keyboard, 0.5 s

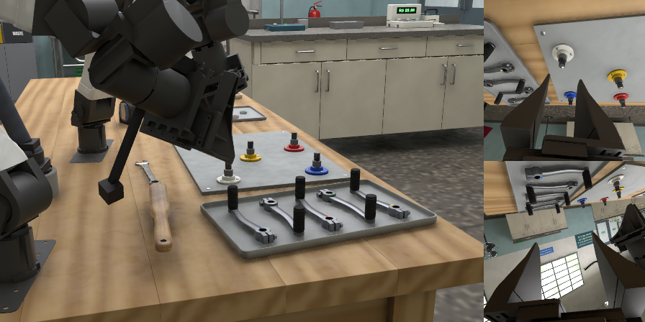R -49 199 716, 57 47 68, -75 -5 66, 75. L -60 238 1010, 32 95 0, 4 -1 100, 40. Camera 349, 0 29 96, 100 1 0

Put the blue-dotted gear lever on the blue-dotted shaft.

R> d31 f9 s50 k7 e15 j5 L> d37 f19 s107 k1 e2 l8
